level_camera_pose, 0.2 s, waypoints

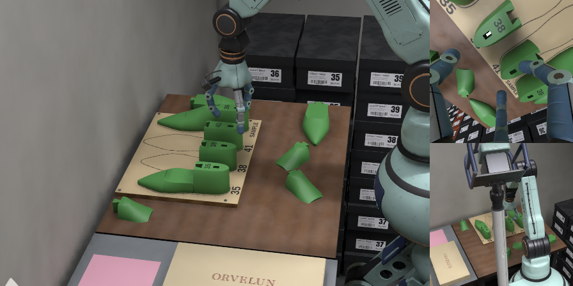R 5 924 1506, -3 100 -2, -25 1 97, 81, tips 0 -73 147, 32 19 147, -31 18 146. Base. Camera 1858, -2 56 83, 100 4 0
R501731626497600498475501597081t500500500i500500500m500500500 B500500500

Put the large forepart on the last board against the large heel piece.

R514731637498600498454501589081
